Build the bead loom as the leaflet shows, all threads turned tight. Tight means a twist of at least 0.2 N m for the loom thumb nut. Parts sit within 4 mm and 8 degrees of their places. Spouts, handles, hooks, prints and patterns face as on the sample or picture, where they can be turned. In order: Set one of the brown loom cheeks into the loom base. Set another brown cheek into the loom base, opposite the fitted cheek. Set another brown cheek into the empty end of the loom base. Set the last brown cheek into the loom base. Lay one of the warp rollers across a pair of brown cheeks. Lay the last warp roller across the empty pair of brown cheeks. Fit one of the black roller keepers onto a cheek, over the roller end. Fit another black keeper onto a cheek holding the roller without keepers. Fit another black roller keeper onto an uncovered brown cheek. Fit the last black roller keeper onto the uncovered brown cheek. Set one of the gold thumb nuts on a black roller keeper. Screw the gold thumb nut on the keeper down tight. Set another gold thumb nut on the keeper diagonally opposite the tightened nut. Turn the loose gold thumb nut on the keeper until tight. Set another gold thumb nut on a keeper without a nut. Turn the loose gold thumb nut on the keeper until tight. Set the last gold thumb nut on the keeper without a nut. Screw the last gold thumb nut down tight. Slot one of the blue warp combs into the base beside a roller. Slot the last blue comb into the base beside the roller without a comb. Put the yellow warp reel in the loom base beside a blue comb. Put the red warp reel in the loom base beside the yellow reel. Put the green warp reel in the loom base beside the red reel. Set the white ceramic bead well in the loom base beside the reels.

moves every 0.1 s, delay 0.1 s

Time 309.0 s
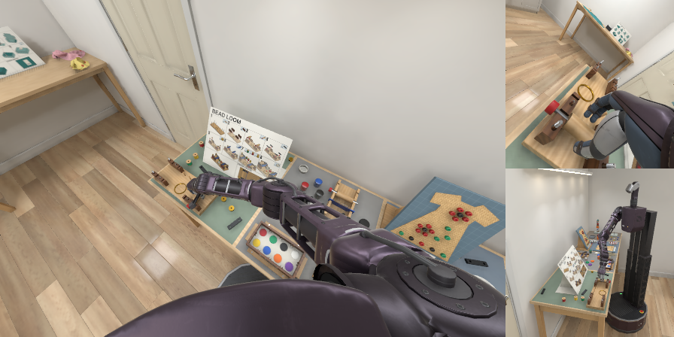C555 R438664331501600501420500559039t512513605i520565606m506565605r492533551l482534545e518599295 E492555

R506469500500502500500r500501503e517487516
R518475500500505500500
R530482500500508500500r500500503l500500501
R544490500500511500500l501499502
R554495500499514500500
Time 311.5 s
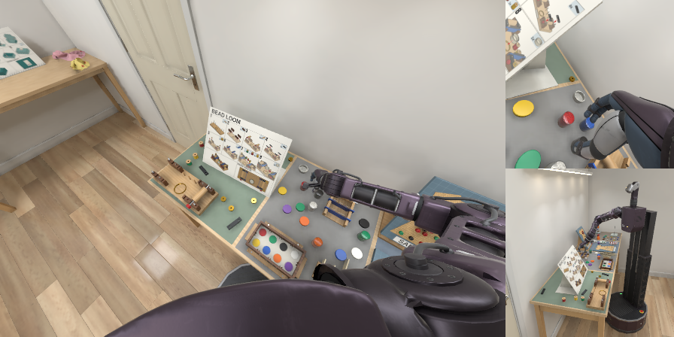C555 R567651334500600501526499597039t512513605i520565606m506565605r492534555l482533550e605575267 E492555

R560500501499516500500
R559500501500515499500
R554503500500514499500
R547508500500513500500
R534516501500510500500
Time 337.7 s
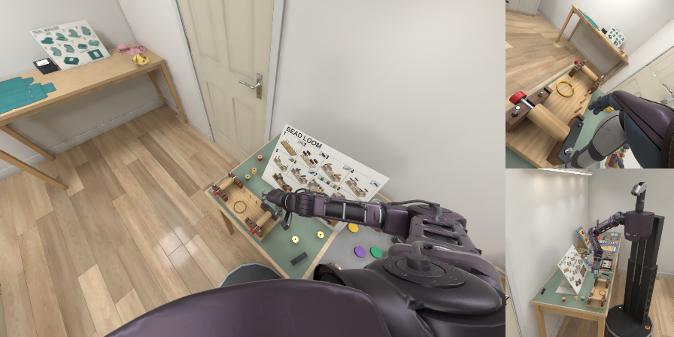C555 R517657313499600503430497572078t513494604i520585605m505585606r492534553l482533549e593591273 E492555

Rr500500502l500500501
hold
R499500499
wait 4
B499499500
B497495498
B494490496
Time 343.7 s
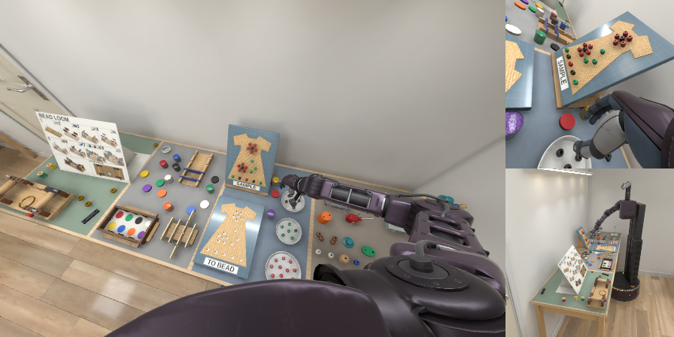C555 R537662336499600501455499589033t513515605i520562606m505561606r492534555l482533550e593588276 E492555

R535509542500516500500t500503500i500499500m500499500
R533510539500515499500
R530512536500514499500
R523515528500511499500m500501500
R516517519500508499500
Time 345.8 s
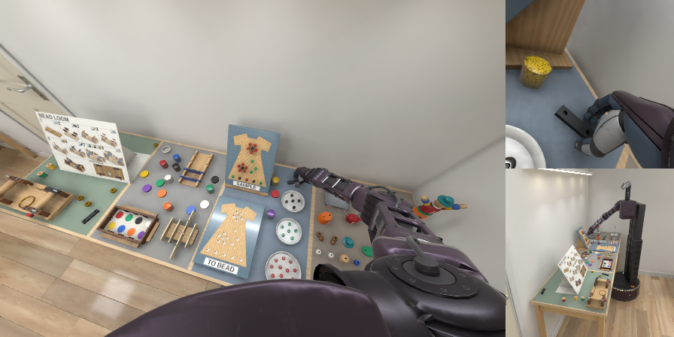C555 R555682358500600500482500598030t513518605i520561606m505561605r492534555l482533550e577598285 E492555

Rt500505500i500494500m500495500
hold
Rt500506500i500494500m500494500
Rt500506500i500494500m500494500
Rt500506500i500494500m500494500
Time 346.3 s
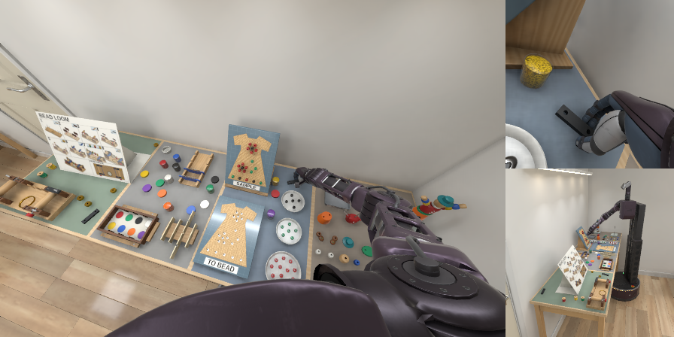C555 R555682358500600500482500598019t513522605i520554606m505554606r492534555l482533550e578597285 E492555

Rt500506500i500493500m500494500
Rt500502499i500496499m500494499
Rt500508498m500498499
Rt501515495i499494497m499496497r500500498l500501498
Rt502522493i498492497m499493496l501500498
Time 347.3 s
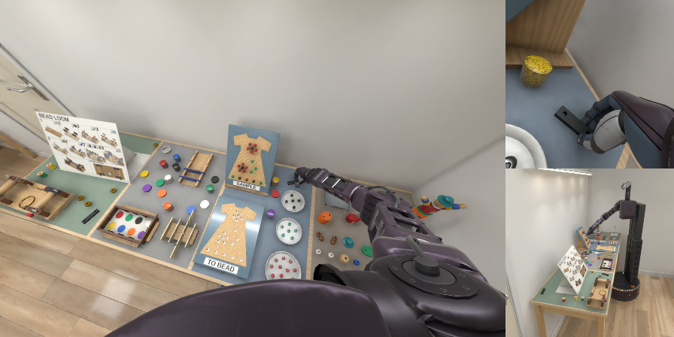C555 R555682358500600500482500598013t512525604i520550606m506550605r492534551l483533546e578598285 E492555

hold
R499498500r500500498l500500498
R499494500e505494502
R499486500
R499476500t502519494i499490496m499491496r500501499l500501499
R499470496
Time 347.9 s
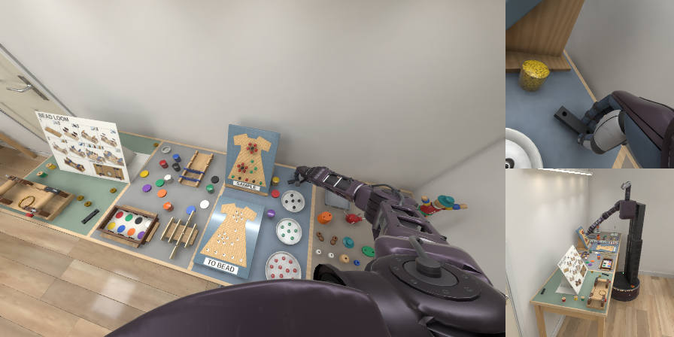C555 R555677358500600500482500598013t512525604i520550606m506551605r492534548l482533544e581594284 E492555

R500467491500499500500
R501467482500497500500
R501469470499495500500t503520493r499501499l500501499
R502473461499494500500
R502477455500493500500
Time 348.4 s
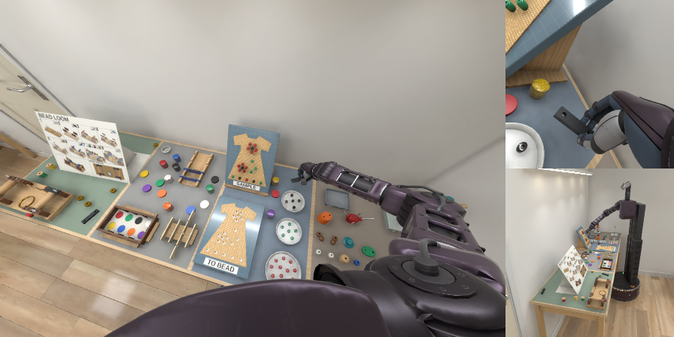C555 R556662347500600500477500597013t512525605i521550605m505551605r491535547l482535543e595585276 E492555

R501482459500494501500
R501488470500495501500
R500494483
R499497493499499500500
hold
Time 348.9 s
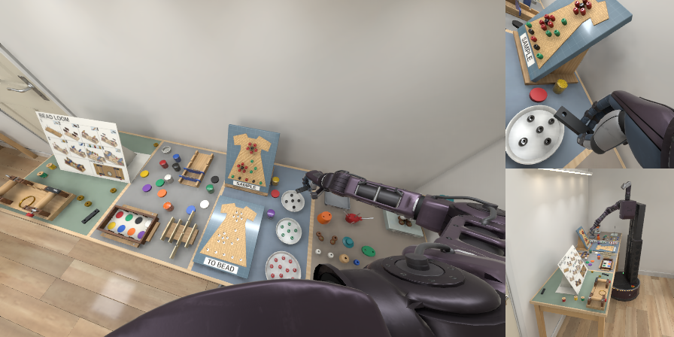C555 R557656335500600500470500596012t512525605i521550605m505551605r491535547l482535542e602579269 E492555

hold
hold
B500501500
B500503499
B499507498
B499510498
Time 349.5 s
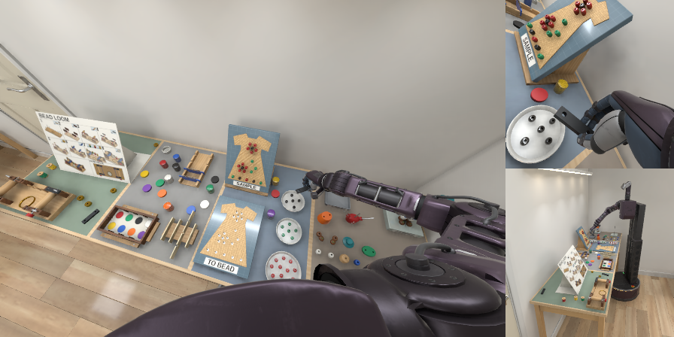C555 R556656334500600500470500596012t512525605i521550605m505551605r491535547l482535542e602579268 E492555

B499514497
B499517496
B498521495
B498524495
R499500499 B498527494
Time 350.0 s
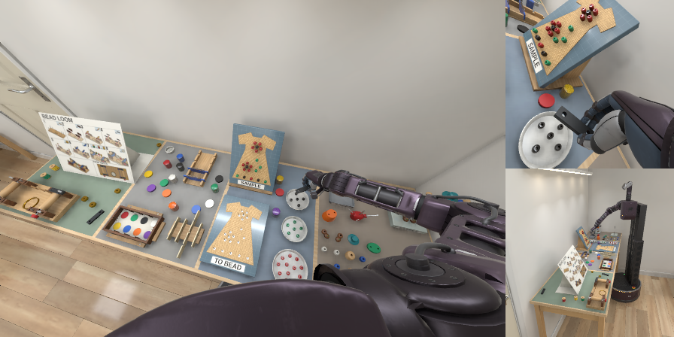C555 R556656334500600500470500596012t512525605i521550605m505551605r491535547l482535542e601579268 E492555

Rt504519493i497490496r500501500 B498531493
B497534492
B497537491
B497540490
B497543490
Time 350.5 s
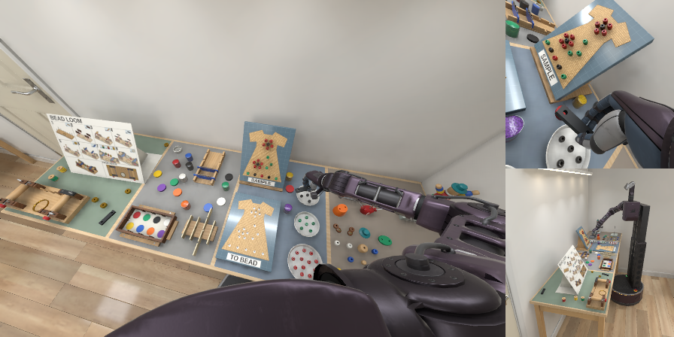C555 R556656334500600500470500596012t514525604i519551605m505550605r491536547l482535542e600579268 E492555

B497545490
Rt501519494m500492497 B496548489
B496551488
B496554487
B496557486
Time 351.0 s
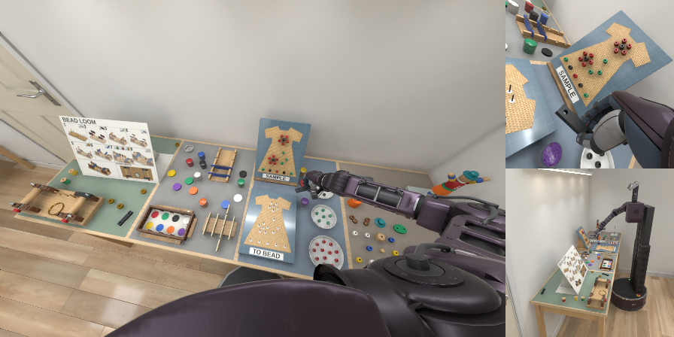C555 R556656334500600500470500596013t514525605i519551605m506550605r491536547l482535542e599579268 E492555

B496559486
B496561486
B496563486
B495564485
B495566484
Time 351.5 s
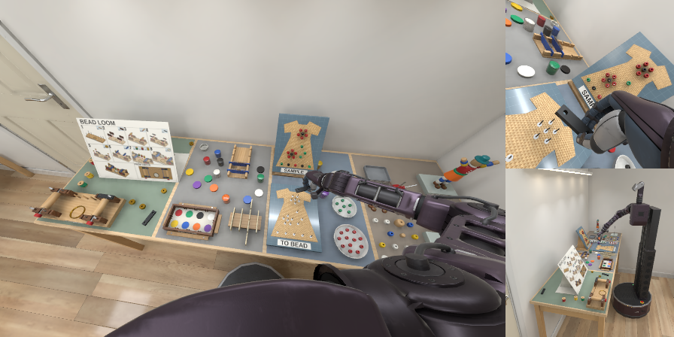C555 R556656334500600500470500596013t513525605i519550605m506550605r491536547l482535542e599579267 E492555

B495568484
B495569484
B495571483
B495571483
Rt500519494m499492496 B495573483
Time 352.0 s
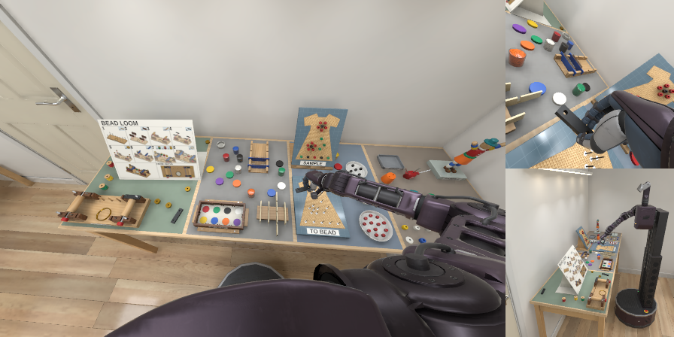C555 R557656334500600500470500596013t513525605i519550605m506550605r491536547l482535542e599579267 E492555

B495574483
B495575483
B495576483
B495575482
B495575482
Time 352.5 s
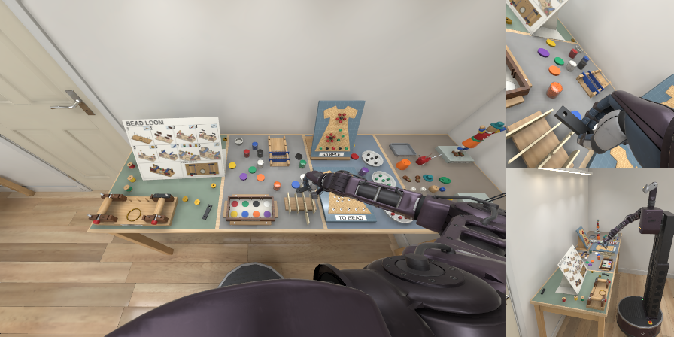C555 R557656335500600500470500596013t512525605i519550605m506550605r491536547l482535542e599579267 E492555

B495576482
B495576482
B495576482
B495576483
B495575483
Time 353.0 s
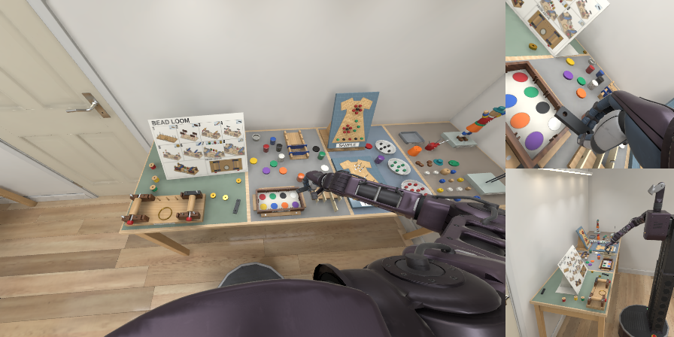C555 R557656334500600500470500596013t512525605i519550605m506550605r491536547l482535542e599579267 E492555

Rt503520493i499491497 B495573483
B495572483
B495572483
B495571483
B495569484
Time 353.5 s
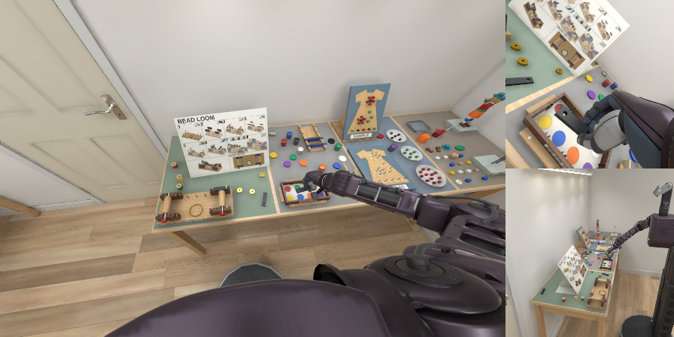C555 R557656334500600500470500596013t513525605i520551605m506550605r491536547l482535542e599579267 E492555

B495567484
B495566485
B495564485
B496561486
B496560486
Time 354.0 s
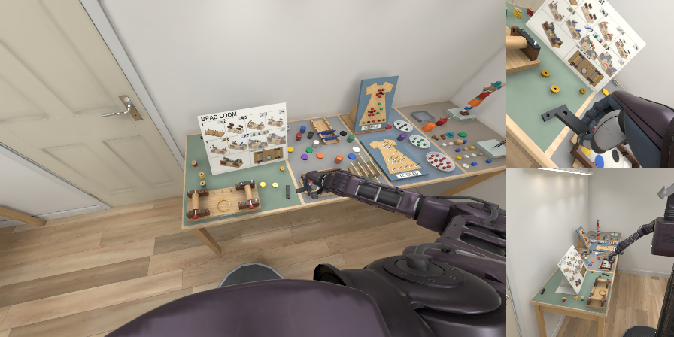C555 R557656334500600500470500596013t513525605i520551605m506550605r491536547l482535542e600579268 E492555

B496558486
B496556487
B496552488
B496550488
B497548488
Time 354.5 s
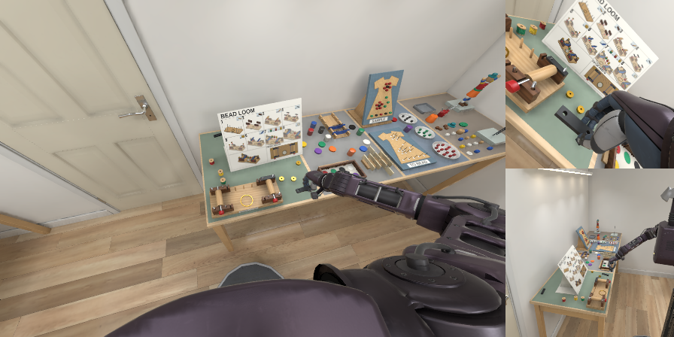C555 R557656334500600500470500596013t513525605i520551605m506550605r491536547l482535542e601579268 E492555

B497545490
B497541491
B497539491
B497536491
B497532492
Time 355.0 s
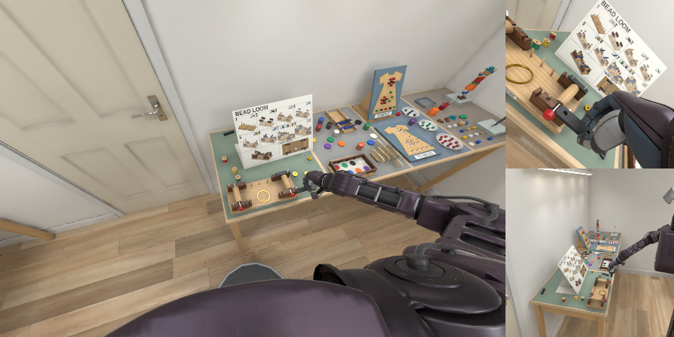C555 R557656334500600500470500596013t513525605i520551605m506550605r491536547l482535542e601579268 E492555

B498529493
B498526494
B498523495
B498519496
B499516496
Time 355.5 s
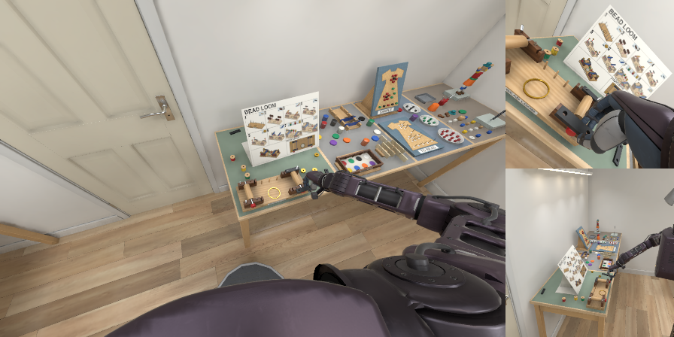C555 R557656334500600500470500596013t513525605i520551605m506550605r491536547l482535542e602579268 E492555

B499512497
B499509498
B499505499
B501503499
B505505498
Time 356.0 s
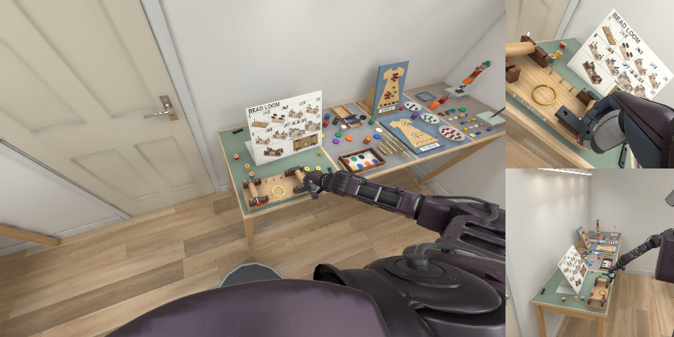C555 R557656334500600500470500596013t513525605i520551605m506550605r491536547l482535542e603579269 E492555

B511512496
B518521494
B525528492
B531535489
B536540487
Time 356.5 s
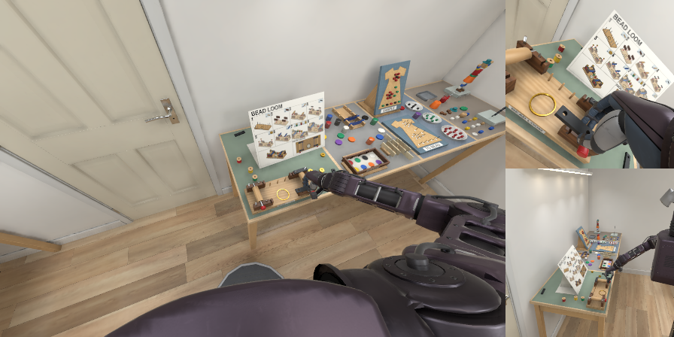C555 R556656335500600500470500596013t513525605i520551605m506550605r491536547l482535542e599579271 E492555

B540545486
B542547486
B543549485
B544549484
B543547485
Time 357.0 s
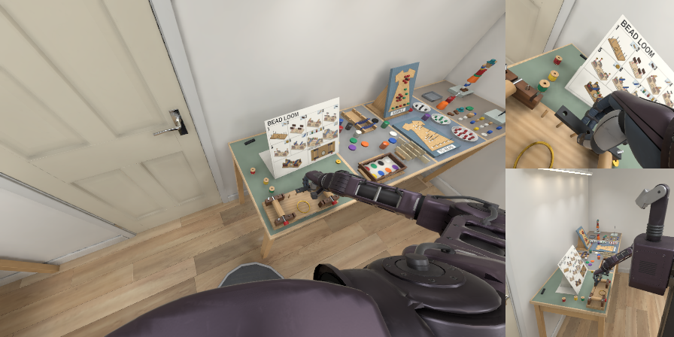C555 R556656334500600500470500596013t513525605i520551605m506550605r491536547l482535542e600579270 E492555

B541545486
Rt502519494m499491496 B536541487
B532536489
B526529491
B520522493
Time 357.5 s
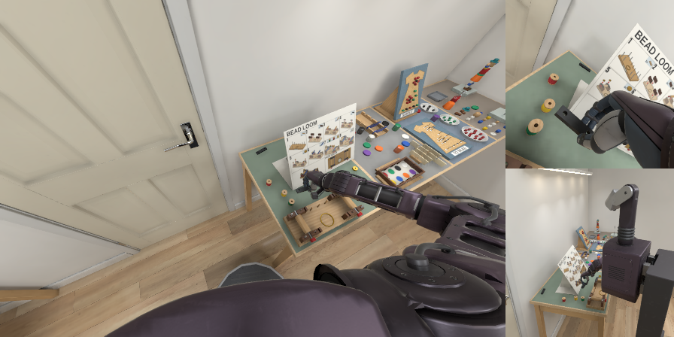C555 R557656334500600500470500596013t513525605i520551605m505550605r491536547l482535542e602579269 E492555

B512514495
hold
hold
hold
hold
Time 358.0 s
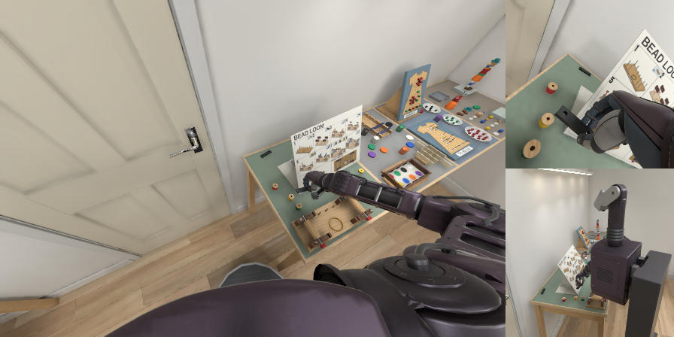C555 R557656334500600500470500596013t513525605i520551605m505550605r491536547l482535542e603578269 E492555

hold
R497500496500499500500
R498500488500498500500
R498499477500496500500
R497499468500494500500
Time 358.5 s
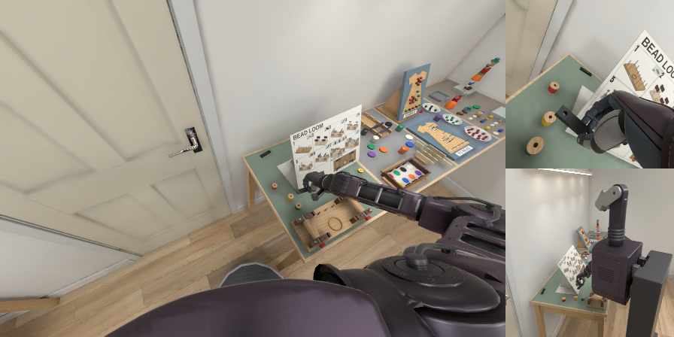C555 R557656331500600500469500595013t513525605i520551605m505550605r491536547l482535542e604577266 E492555

R495500460500493500500
R494502456500492501500
R494503461500492501500
R496504469499494501500
R497505480499496500500
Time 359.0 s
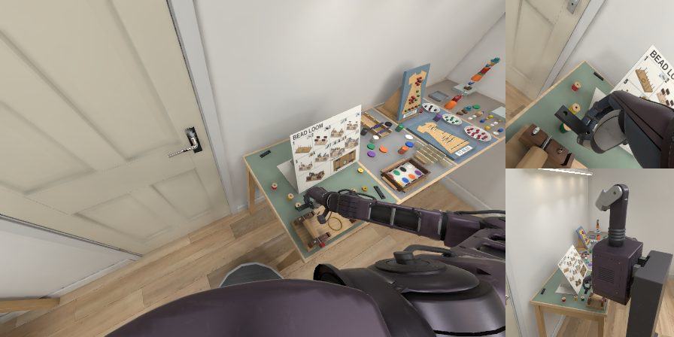C555 R554657313499600500457499590013t513525605i520551605m505550605r491536547l482535542e608573259 E492555

R498505489
R499503496
R499501499
hold
hold
R499500499
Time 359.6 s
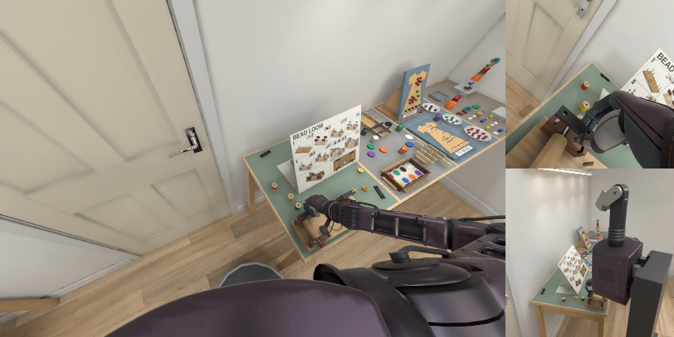C555 R554659308499600500455500589013t513525605i520551605m505550605r491536547l482535542e608573258 E492555

R499501499
R500503499
R500504499
R499504499
R499504500
R499504500
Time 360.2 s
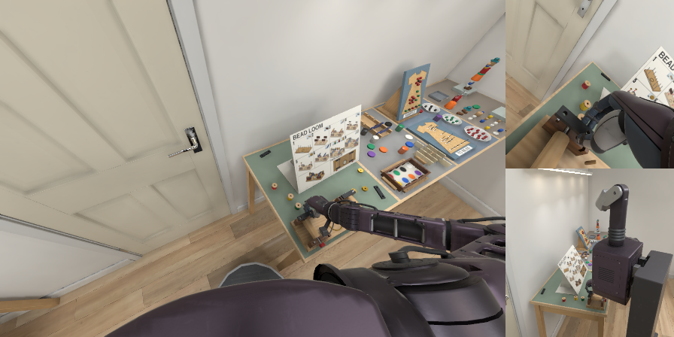C555 R554660308499600500455500589013t513525605i520551605m505550605r491536547l482535542e608574258 E492555

R499504500
R499504500
R499505500
R499506500
R499506500
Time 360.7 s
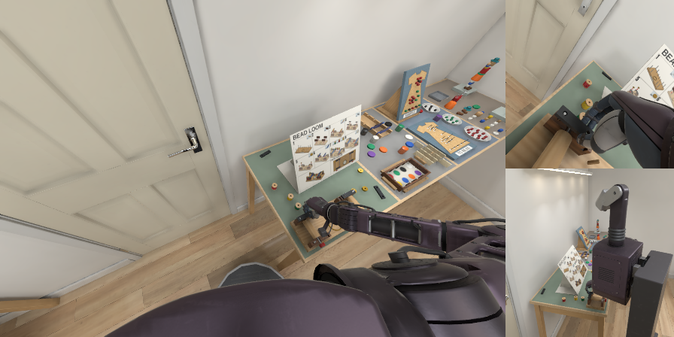C555 R554663308499600499455500589013t513525605i520551605m505550605r491536547l482535542e607576258 E492555

R499505500
R499505500
R499505500
R499504500
R499503500
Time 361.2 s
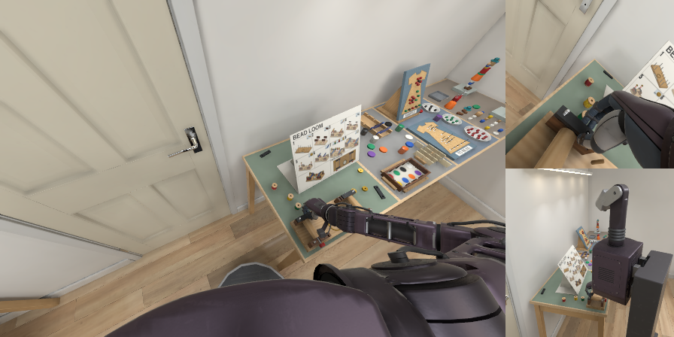C555 R554666308499600499455500589013t513525605i520551605m505550605r491536547l482535542e606578257 E492555

R499502500
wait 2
Rt500510498i500495499m499495498
R499500500t500499500i500499500m500499500
R499499500t500498500i500502500m500502500
R500498500t500496500i500504500m500504500
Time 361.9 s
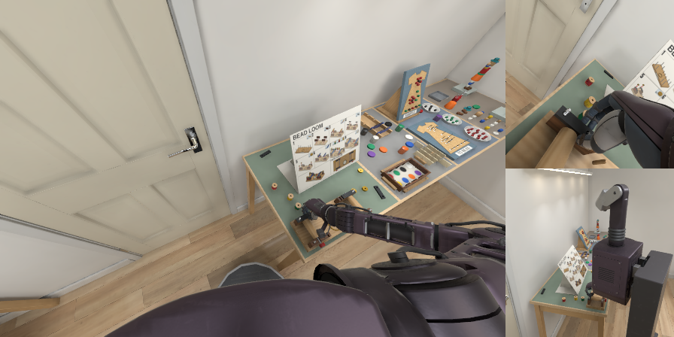C555 R554666308499600499455500589016t512522605i520551606m505551605r491536547l482535542e606579257 E492555

R499494500t500491499i500512499m500512499r500500501l500500501
R499490500t500480499i500522500m500522500r500500503l500499502
R499484500t500472499i500530500m500530500r500498505l500498505
R499480500t500478499i500521500m500523500r500499503l500499503
R498481500t500488499i500512499r500498503
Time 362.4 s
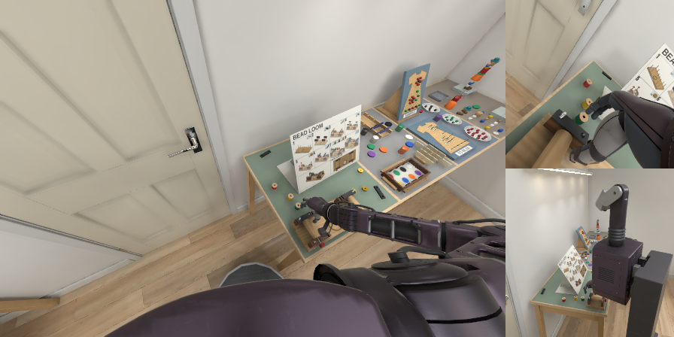C555 R554660308499600500455500589074t512495605i520582606m505582606r491535551l481533546e608574258 E492555

R499486500r500499503l501500501
R499492500r500499503
Rl500500501
Rr500500502l500500501
Rl500500501
Rl500500501
Rl500500501 B502501500
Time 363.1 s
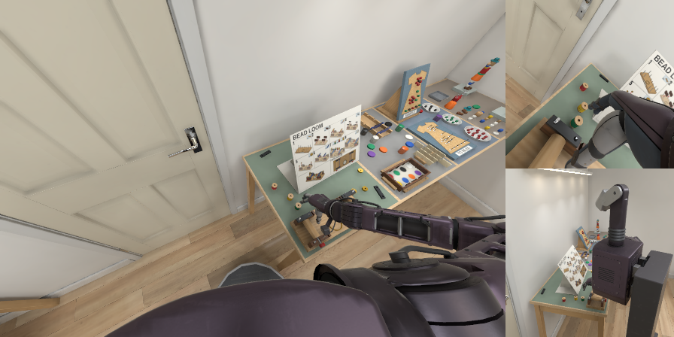C555 R554656308499600500455500589080t512492604i520586605m505586605r492533556l482533548e609571258 E492555

Rl500500501 B509506500
B520514501
Rl501500501 B530521502
B539526502
B546531502
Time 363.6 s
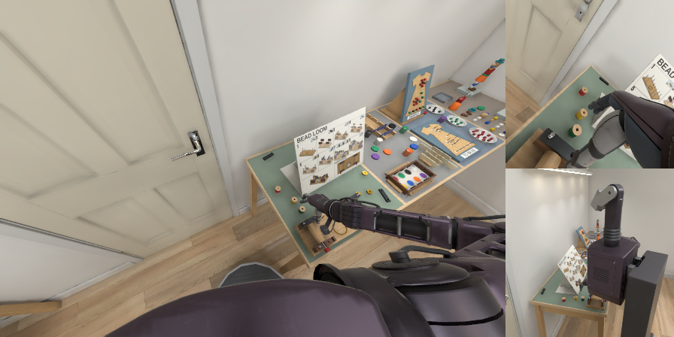C555 R553656309499600500455500589080t512492604i520586605m505586605r492534556l482533550e606572261 E492555

B550534502
B552536502
B551535503
B550535503
B546532502
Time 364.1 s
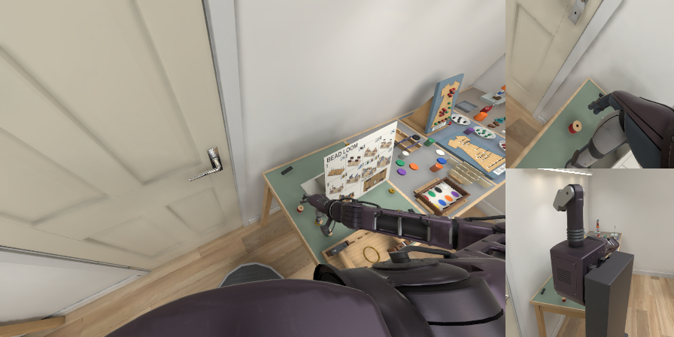C555 R554656308499600499455500589080t512492604i520586605m505586605r492534556l482533550e607571260 E492555

B541528502
B533522502
B523516501
B512508500
hold
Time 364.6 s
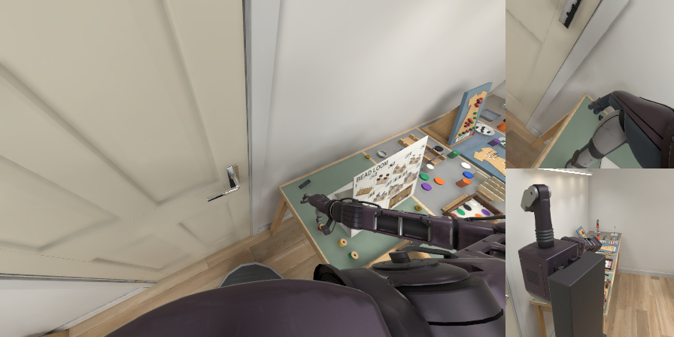C555 R555657307499600499455500589080t512492604i520586605m505586605r492534556l482533550e610571256 E492555

hold
hold
hold
hold
hold
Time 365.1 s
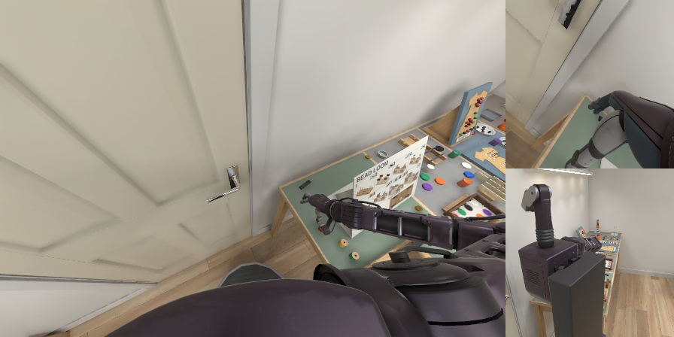C555 R554657308499600499455500589080t512492604i520586605m505586605r492534556l482533550e609571258 E492555

hold
hold
R500500503500503500500
R501501507501507500500
R502503514501513500500
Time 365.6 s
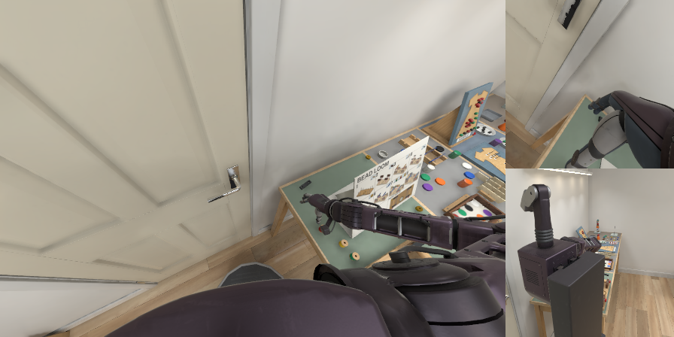C555 R554657309498600500457500590080t512492604i520586605m505586605r492534556l482533550e609572258 E492555

R504505520502518501500
R505506526502523501500
R506506529502526501500
R506506530502527502500
R507506530503528502500
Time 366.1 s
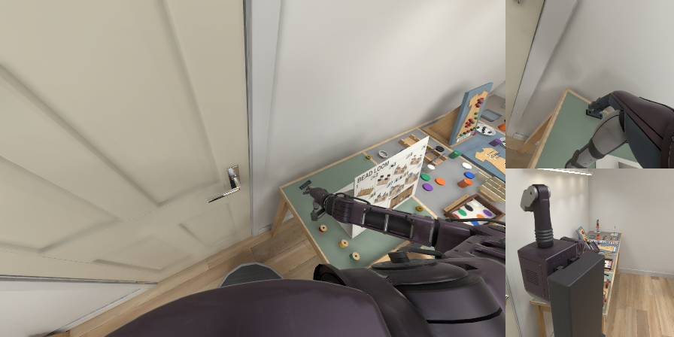C555 R557659320497600503492497600080t512492604i520586605m505586605r492534556l482533550e604583259 E492555

R507506530503528502500
R506506530502528502500
R506507530502527503500
R506507530502527503500e477522515
R507506530502528503500
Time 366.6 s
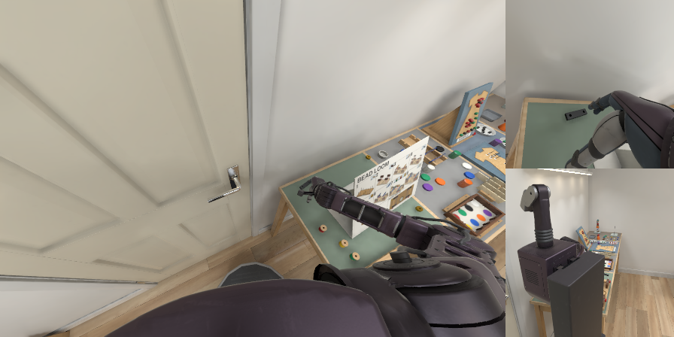C555 R560662334495600508535494593080t512492604i520586605m505586605r492534556l482533550e596593262 E492555

R506506530501527503500
R506508528501526503500
R505510525501524503500
R504513519501518503500
R502515513501512502500
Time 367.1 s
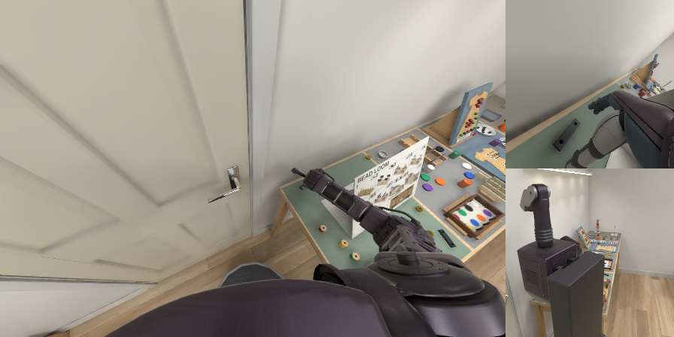C555 R564667350493599513576497565080t512492604i520586605m505586605r492534556l482533550e580604273 E492555

R501514507501507501500
R500510503
R500505500
hold
hold
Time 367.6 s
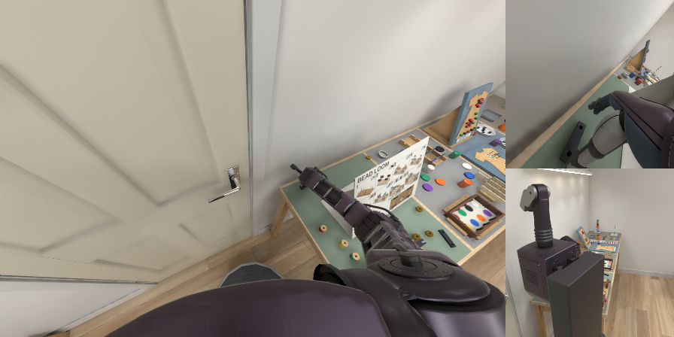C555 R565673353493599514581498559080t512492604i520586605m505586605r492534556l482533550e576606274 E492555

R499503499
R499507498
R499513498
R499516498501500499500
R499517498
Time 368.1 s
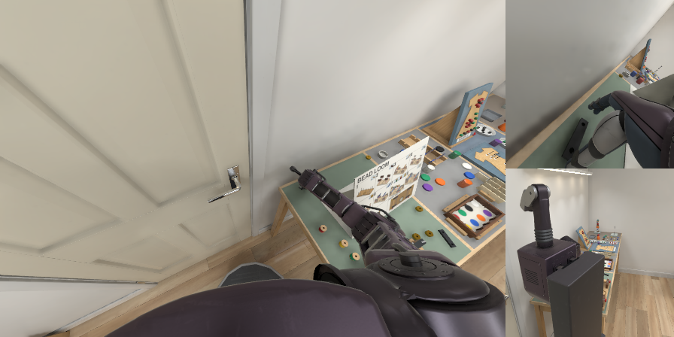C555 R565678352493599514581497559080t512492604i520586605m505586605r492534556l482533550e574608274 E492555

R498515499
R499510499
R499505500
R500502500
hold
